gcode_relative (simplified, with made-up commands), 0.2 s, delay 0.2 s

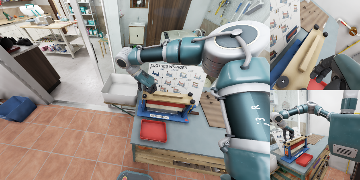R 515 3 242, 0 1 -100, -3 -100 -1, 40, tips 15 19 124, 24 73 126, 6 74 125, -10 40 66, -22 39 60. Base. Camera 134 11 634, 69 10 -72, 14 -99 0

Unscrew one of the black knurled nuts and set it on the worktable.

G91 G1 X-0.8 Y0.0 Z-3.7 A-0.2 B-0.1 C-3.2 S35.7
M100 (thumb) -0.9 -11.4 2.7
M100 (index) 0.8 7.3 1.7
M100 (middle) 0.0 6.3 2.0
M100 (ring) 0.0 0.0 2.0
M100 (little) 0.0 -1.0 1.0
